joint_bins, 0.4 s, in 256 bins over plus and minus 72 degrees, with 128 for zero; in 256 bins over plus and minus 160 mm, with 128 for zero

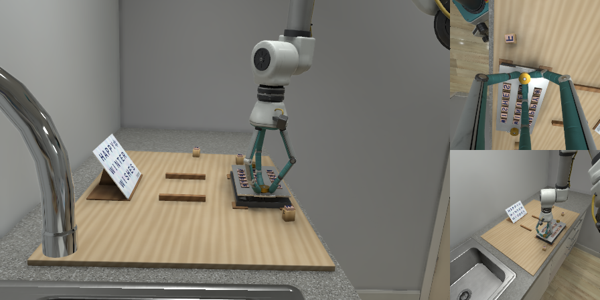R joints -16 140 -67 134 15 3 147, 186 -528 57, 0 0 -100, 57 -82 0, 21, tips 0 -18 199, 14 9 199, -14 8 198. Torso joints 461. Base. Camera 795 82 360, -61 -76 -25, -79 61 5

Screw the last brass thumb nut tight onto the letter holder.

128 128 128 128 128 128 128 8 128 128 128 128 128 128 128 128 128 128 128 128 128
